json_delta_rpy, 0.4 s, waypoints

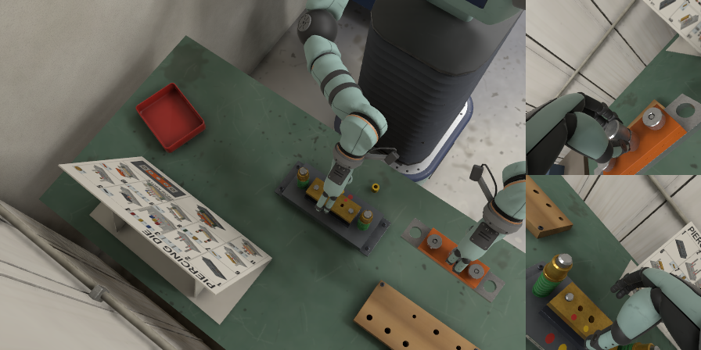R 607 64 110, 0 -1 -100, 100 1 0, 66, tips 13 0 105, 18 78 105, 3 78 105. L 605 334 242, 8 0 -100, -100 0 -8, 16, tips 12 -25 104, 19 -55 105, 3 -51 105. Base. Camera 957 218 1303, -23 -25 -94, -60 79 -6

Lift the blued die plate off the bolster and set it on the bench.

{"right": {"position": {"x": -1.2, "y": -0.9, "z": 2.2}, "rotation": {"roll": 0.1, "pitch": -0.1, "yaw": 0.0}, "thumb": {"thumb_x": 0.1, "thumb_y": -0.2, "thumb_z": 0.0}, "index": {"index_x": 0.0, "index_y": 0.3, "index_z": 0.4}, "middle": {"middle_x": 0.0, "middle_y": -0.1, "middle_z": 0.0}}, "left": {"position": {"x": -1.4, "y": -0.6, "z": 7.4}, "grip": 0.01, "thumb": {"thumb_x": 3.4, "thumb_y": -25.4, "thumb_z": -10.4}, "index": {"index_x": -2.1, "index_y": 17.1, "index_z": -6.6}, "middle": {"middle_x": 0.5, "middle_y": 7.2, "middle_z": -3.4}}, "base": {"forward": -0.1, "left": 0.0, "turn_left": 0.0}}
